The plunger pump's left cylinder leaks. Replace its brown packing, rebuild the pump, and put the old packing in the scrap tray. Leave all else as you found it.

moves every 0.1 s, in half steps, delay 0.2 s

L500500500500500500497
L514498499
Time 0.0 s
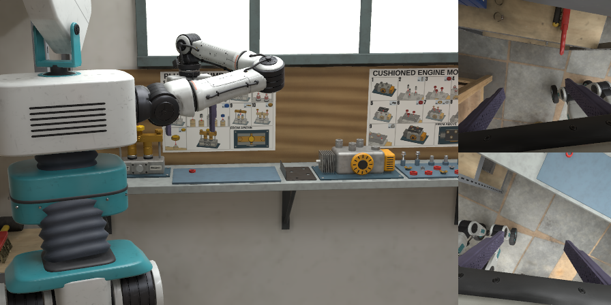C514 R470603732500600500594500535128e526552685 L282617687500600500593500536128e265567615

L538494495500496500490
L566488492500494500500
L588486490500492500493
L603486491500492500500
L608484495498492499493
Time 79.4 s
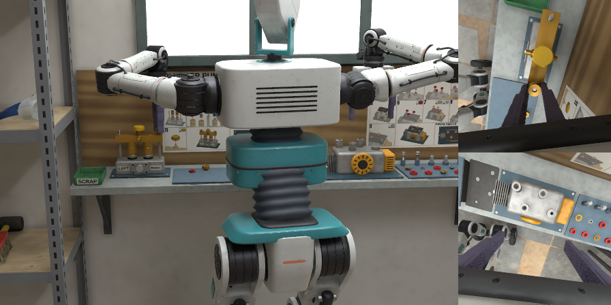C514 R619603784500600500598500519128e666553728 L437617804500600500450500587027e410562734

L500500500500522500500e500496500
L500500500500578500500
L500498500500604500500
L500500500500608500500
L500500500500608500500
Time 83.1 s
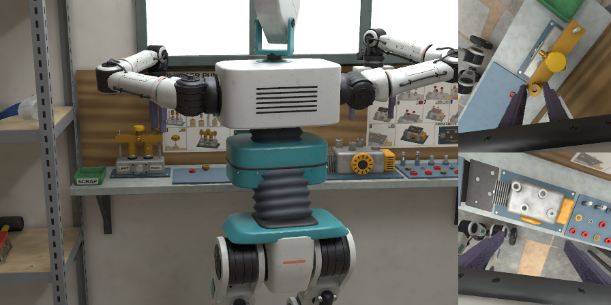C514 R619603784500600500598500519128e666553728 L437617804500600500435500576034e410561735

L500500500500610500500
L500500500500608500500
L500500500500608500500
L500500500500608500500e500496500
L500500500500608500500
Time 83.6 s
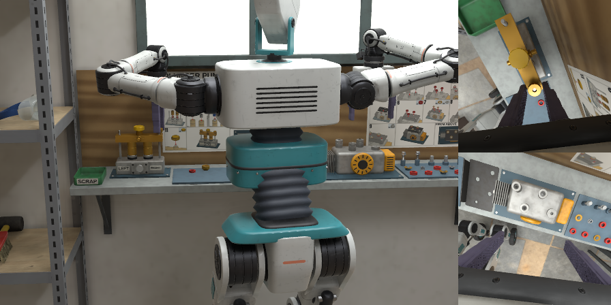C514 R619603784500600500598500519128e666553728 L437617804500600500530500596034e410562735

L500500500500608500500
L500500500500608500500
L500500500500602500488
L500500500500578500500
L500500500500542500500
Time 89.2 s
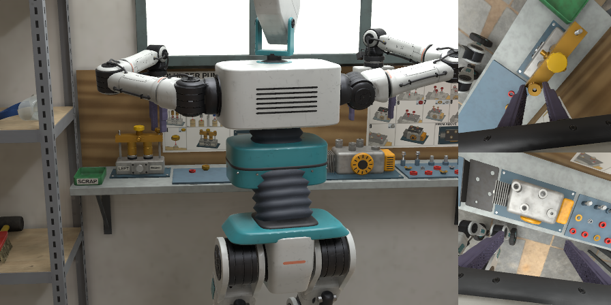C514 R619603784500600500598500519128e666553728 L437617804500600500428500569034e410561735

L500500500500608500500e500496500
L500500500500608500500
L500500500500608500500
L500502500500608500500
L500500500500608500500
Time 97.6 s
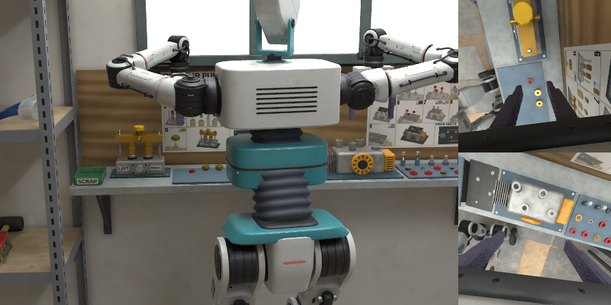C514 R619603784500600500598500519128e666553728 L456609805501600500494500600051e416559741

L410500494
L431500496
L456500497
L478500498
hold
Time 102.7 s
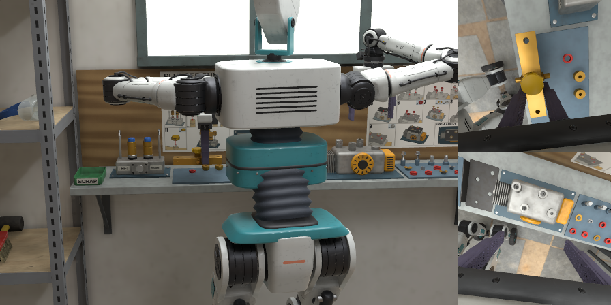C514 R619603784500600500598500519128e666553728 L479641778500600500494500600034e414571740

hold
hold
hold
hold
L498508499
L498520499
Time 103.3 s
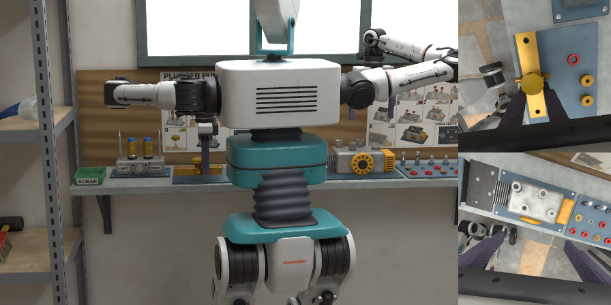C514 R619603784500600500598500519128e666553728 L479647778500600500494500600034e414574740

L498522499
L500518500500500500516
L500510500
hold
hold
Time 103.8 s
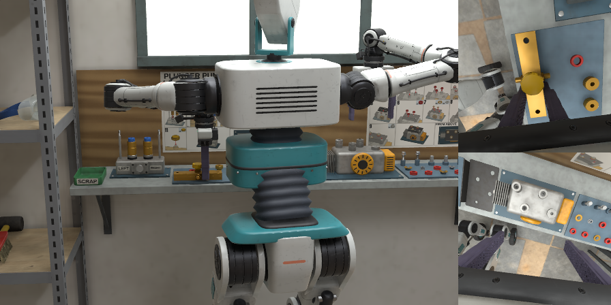C514 R619603784500600500598500519128e666553728 L479652778501600500494500600034e414576739

hold
hold
hold
hold
L500476500
L500450500500500500497
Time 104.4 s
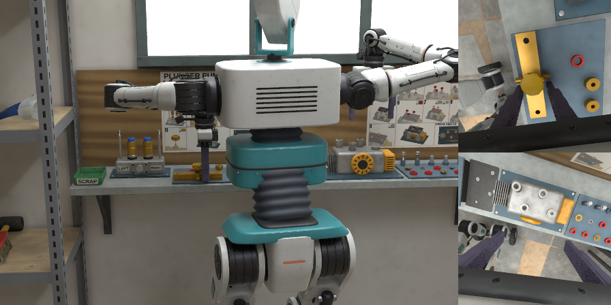C514 R619603784500600500598500519128e666553728 L478653778500600500494500600050e414576739

L500424500
L500406500
L497394500
L490394502499500502497
L470404512
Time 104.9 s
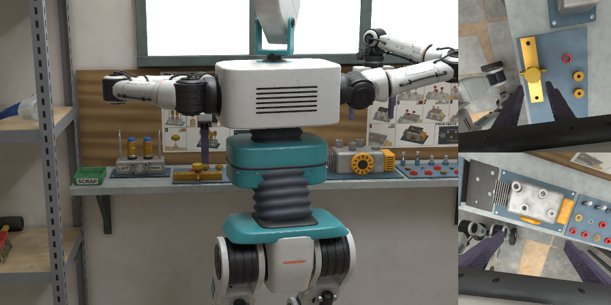C514 R619603784500600500598500519128e666553728 L478634778501600500494500600047e414569739

L448418519e485460477
L425446529
L407472535
L398492536
L397498537
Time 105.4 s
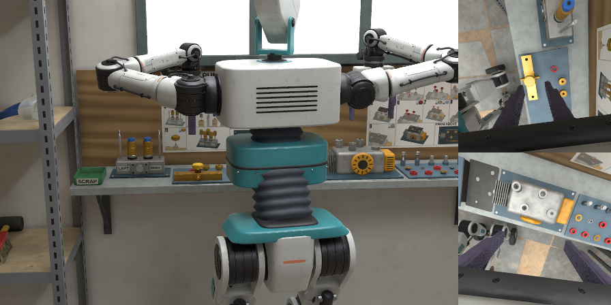C514 R619603784500600500598500519128e666553728 L465613783500600500494500600044e411559735

L399500539
L399500539
L397502540
L399502539
L401500536
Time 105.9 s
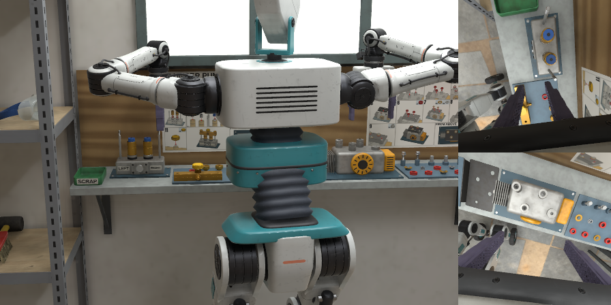C514 R619603784500600500598500519128e666553728 L437612793501600499494501600044e406561728

L411500533
L432500527
L456500519
L478500511
hold
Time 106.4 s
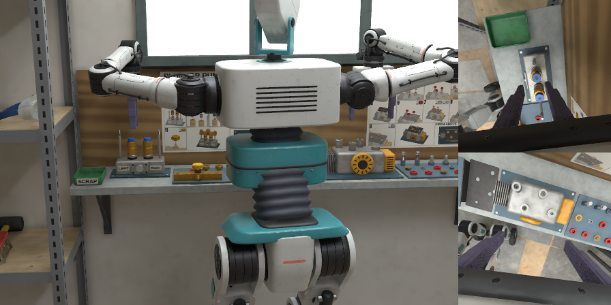C514 R619603784500600500598500519128e666553728 L416612801501600499494501600044e406561729

L500500500502500501500
hold
hold
L502522501
L502546501
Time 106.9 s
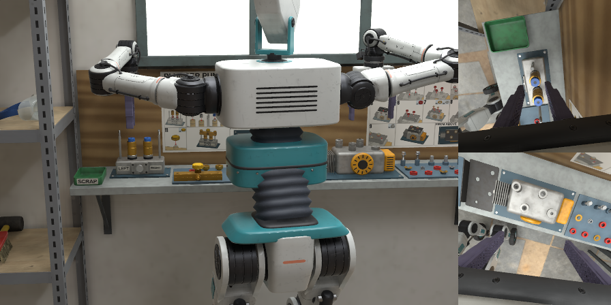C514 R619603784500600500598500519128e666553728 L413612802500600500494500600044e407561729

L500566503e495518491
L499574502
L500566500
L500550500
L500532500
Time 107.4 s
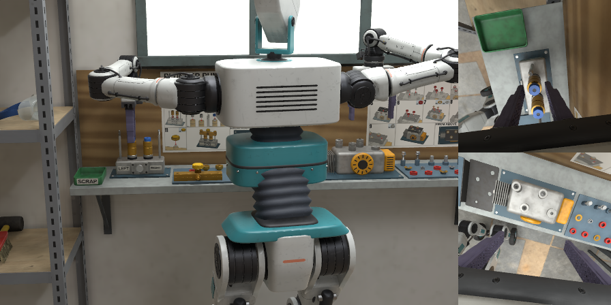C514 R619603784500600500598500519128e666553728 L413625803500600500494500600044e406565728

L500520500
L500510500
hold
hold
L500498500500500500460
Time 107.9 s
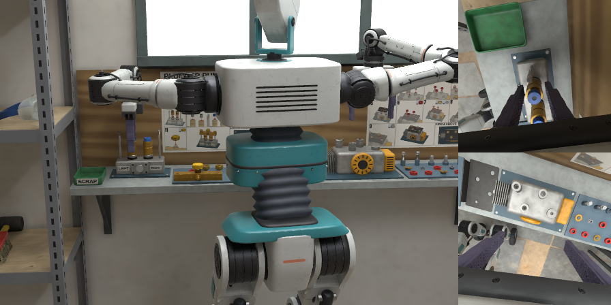C514 R619603784500600500598500519128e666553728 L413634803500600500494500600044e406568728

L500498500500500500460
L500500500500500500460
L500500500500500500464
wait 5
L500480500
L500460500
L502444501
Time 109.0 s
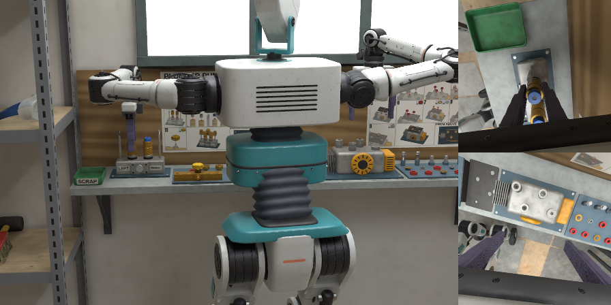C514 R619603784500600500598500519128e666553728 L413634803500600500494500600032e406568728

L500440500
L500438500
L504436501
L520436501
L542438503
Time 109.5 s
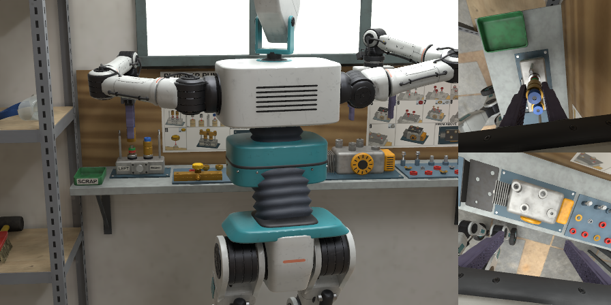C514 R619603784500600500598500519128e666553728 L413620802500600500494500600032e406563728

L570458506
L596482506
L609498506e521494528
L610500507e526492531
L605502508e529492534
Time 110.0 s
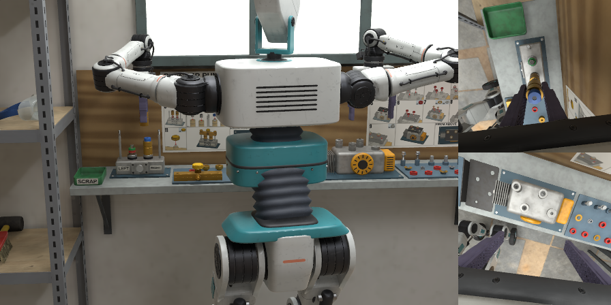C514 R619603784500600500598500519128e666553728 L427608804499600500494500600032e409559733

L596510506e529498534
L569540504
L540570502
L516592500
L504602501
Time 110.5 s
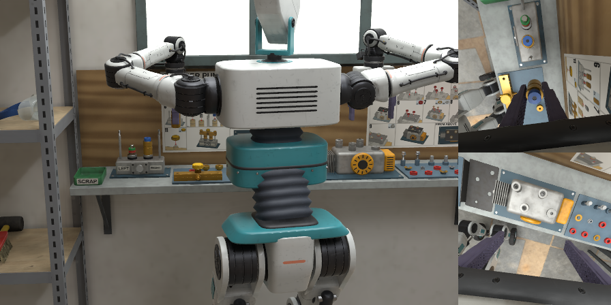C514 R619603784500600500598500519128e666552728 L452610805499600500494500600032e416558742

L500602500
L498594499
L498572499
L500546500
L500520500
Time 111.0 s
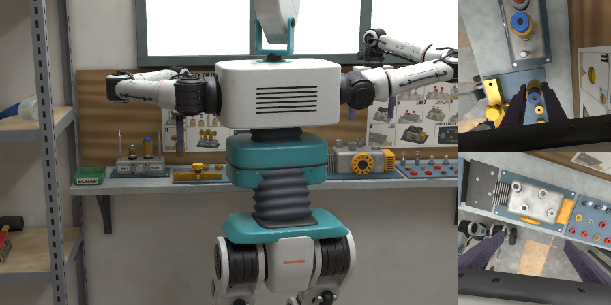C514 R619603784500600500598500519128e666553728 L455638805500600500494500600032e416570742

L500504500
hold
hold
L500512500
L500526500
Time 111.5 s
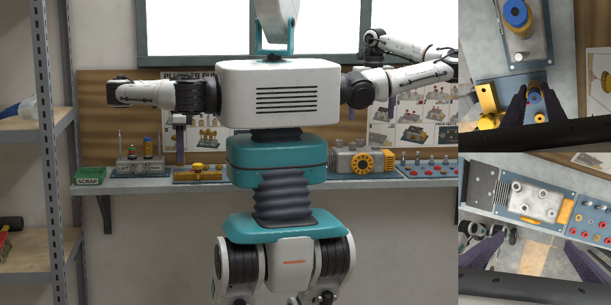C514 R619603784500600500598500519128e666553728 L455645805500600500494500600032e416573742

L500526500
L500516500
L500508500
hold
L500502500
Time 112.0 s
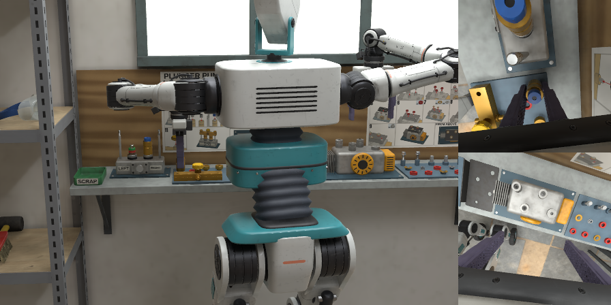C514 R619603784500600500598500519128e666553728 L455650806500600500494500600032e416575742

hold
L500500500
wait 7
L500498500500500500511
L500500500
hold
hold
hold
hold
hold
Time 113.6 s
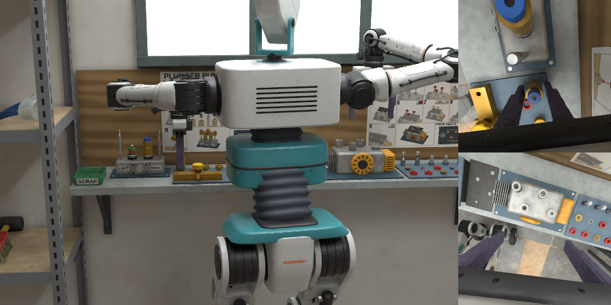C514 R619603784500600500598500519128e666553728 L455650806500600500494500600043e416575742

L500486500
L500466500500500500497
L500438500
L500414500
L501398498500500500495
L500394500500500500494
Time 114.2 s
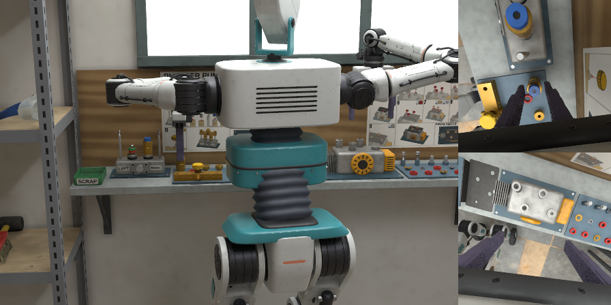C514 R619603784500600500598500519128e666553728 L455640806500600500494500600040e416572741

L490402500
L478416498
L450444495497500500500
L419474495
L400494493
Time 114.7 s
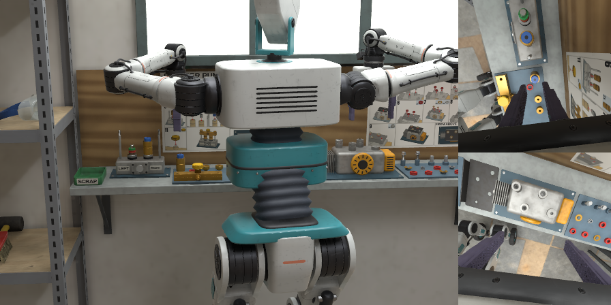C514 R619603784500600500598500519128e666553728 L452614805500600501494499600034e415562741

L393500492
L393502492
L394506494
L411524495
L439548496
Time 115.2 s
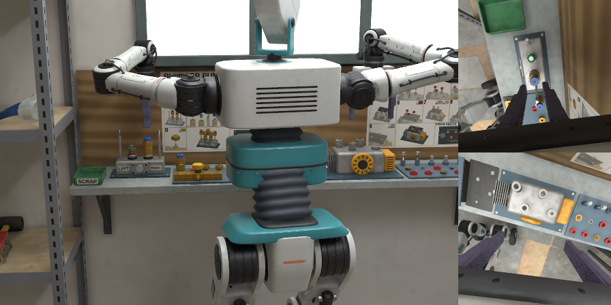C514 R619603784500600500598500519128e666553728 L424612803501600500494500600034e409561732

L468556498
L488548498
L499530502
hold
hold
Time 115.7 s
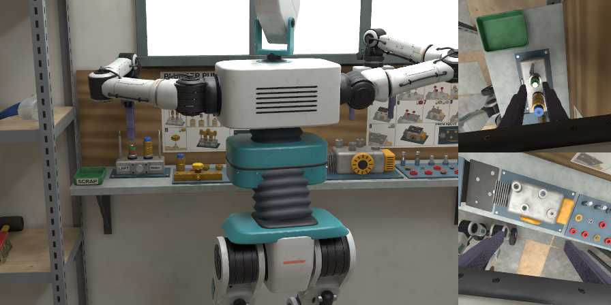C514 R619603784500600500598500519128e666553728 L413624802500600500494501600034e406565728

hold
hold
L500518500e498498493
L500536500
L500540500
L500536500
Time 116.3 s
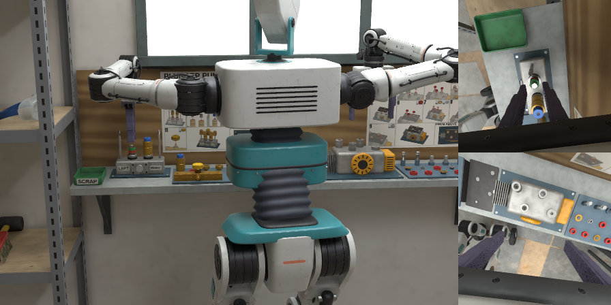C514 R619603784500600500598500519128e666553728 L413626802500600500494500600034e406566728

L500526500
L500518500
L500510500
hold
hold
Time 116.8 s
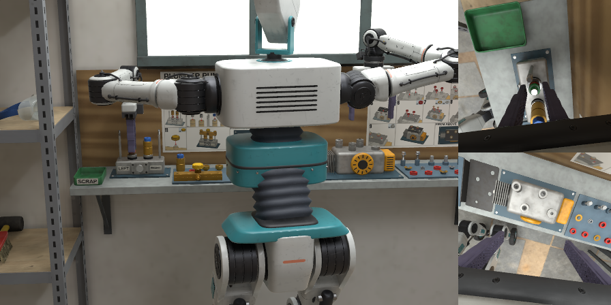C514 R619603784500600500598500519128e666553728 L413634803500600500494500600034e406569728

L500498500500500500466
hold
L500500500
hold
hold
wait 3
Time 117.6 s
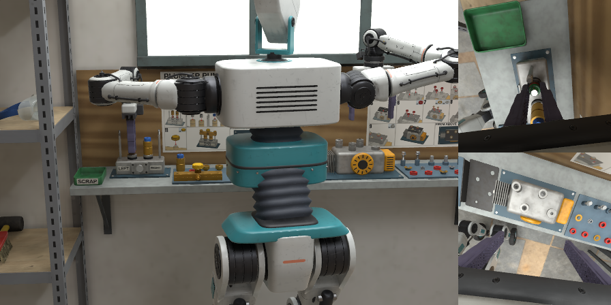C514 R619603784500600500598500519128e666553728 L413635803500600500494500600023e406569728

L500484500
L500466500
L500454500
L500450500
L506436499
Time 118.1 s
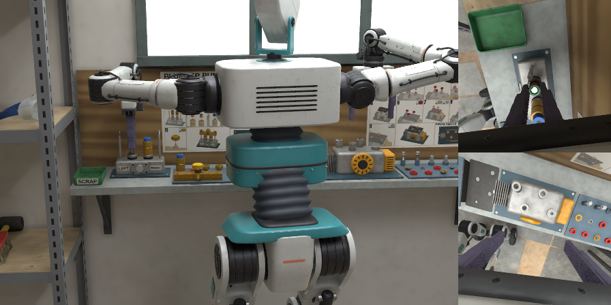C514 R619603784500600500598500519128e666553728 L413630802500600500494500600023e406567728

L517428498
L544438497
L571460496
L591480496
L600494494
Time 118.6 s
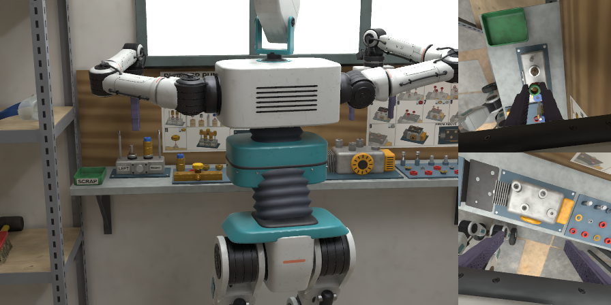C514 R619603784500600500598500519128e666553728 L417615802500600500494500600023e407562729

L604500492
L603502494
L605506495e524494530
L602516495
L589540495
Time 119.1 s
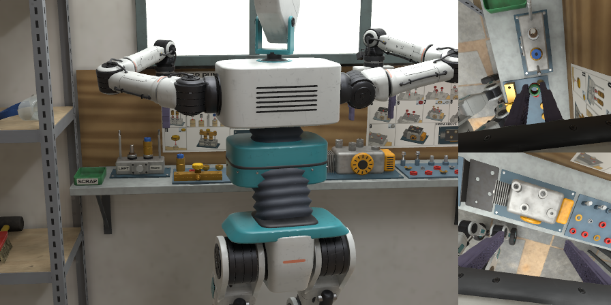C514 R619603784500600500598500519128e666553728 L447613801499600500494500600023e411561736

L571564496
L544580497
L520582498
L506566499
L500544500
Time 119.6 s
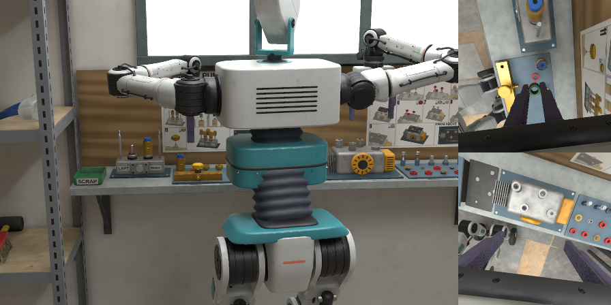C514 R619603784500600500598500519128e666552728 L465625800499600499494501600023e417565743

L500520500
L500506500
hold
hold
L500516503
L500534503
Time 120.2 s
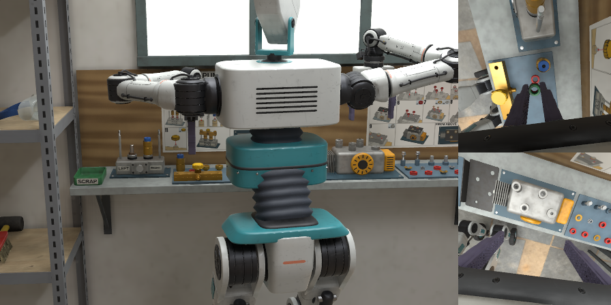C514 R619603784500600500598500519128e666553728 L466636800500600500494500600023e417570743

L500550503
L500556500
L500548500
L500532500
L500518500
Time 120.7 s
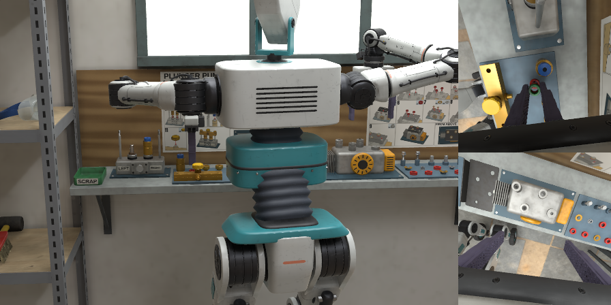C514 R619603784500600500598500519128e666553728 L466647800500600499494501600023e418574743

L500512500
hold
hold
hold
L500500500500500500510
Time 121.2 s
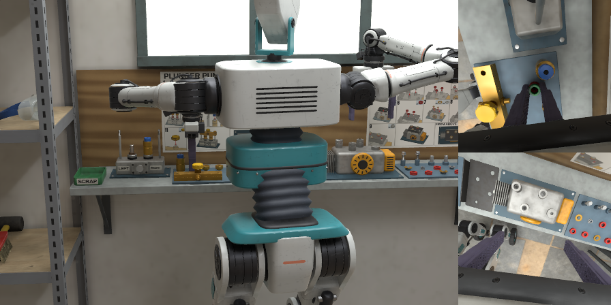C514 R619603784500600500598500519128e666553728 L466651800500600500494500600023e418577743

hold
hold
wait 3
L500488500
L500470500
L500444500
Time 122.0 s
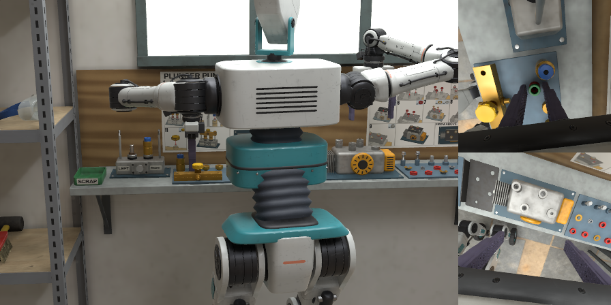C514 R619603784500600500598500519128e666553728 L466651800500600500494500600033e418577743

L500420500
L497404500e496454499
L496400499e498450499
L482402500
L460412501
